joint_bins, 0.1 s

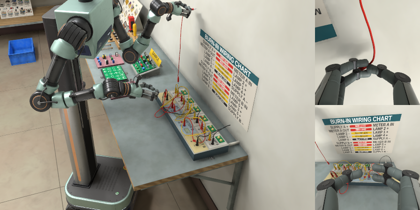R joints -33 21 139 48 -38 59, 419 -147 324, 78 54 -32, 57 -82 0, 19, tips 0 -19 130, 12 17 131, -12 17 131. L joints 20 -6 137 -51 -86 -101, 505 398 548, 63 74 -25, -62 67 41, 0, tips 0 7 130, 12 -6 131, -12 1 129. Torso joints 870. Base. Camera 679 -1438 1197, -16 79 -59, 98 19 0

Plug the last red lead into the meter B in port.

128 128 128 128 128 128 37 128 128 128 128 128 128 128 128 128 149 132 126 137 110 111 0 128 128 128 128 128 128 128 128 128 128 128 128 128
